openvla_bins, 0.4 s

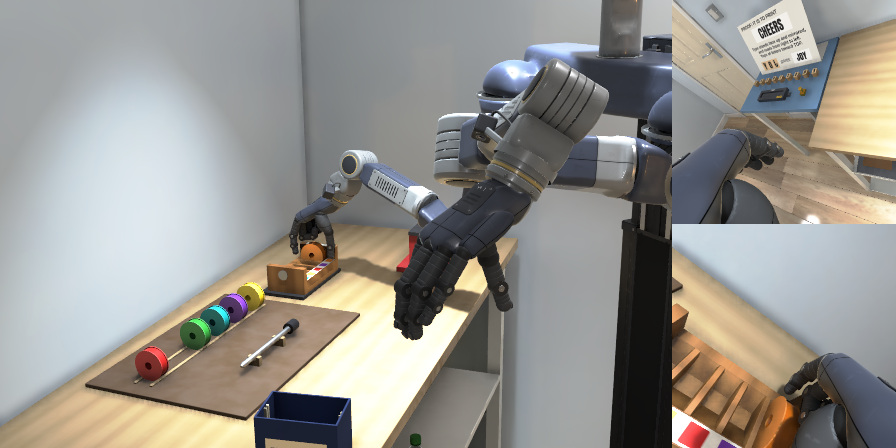R -54 62 2023, 2 96 28, -91 -9 40, 50, tips 14 2 125, 15 90 125, 6 43 69, -10 42 60, -22 40 54. L 123 89 903, 3 96 28, 92 -14 36, 96, tips 15 12 123, 21 -106 124, 4 -106 125, -13 -107 122, -28 -104 102. Base. Camera 682, -3 -96 -28

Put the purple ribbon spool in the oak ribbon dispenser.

127 111 121 128 128 128 132 128 128 128 128 128 128 128 129 130 128 127 130 128 127 132 128 128 128 128 128 128 255 128 128 128 128 128 128 128 128 128 128 128 128 128 128 128 128 128 128
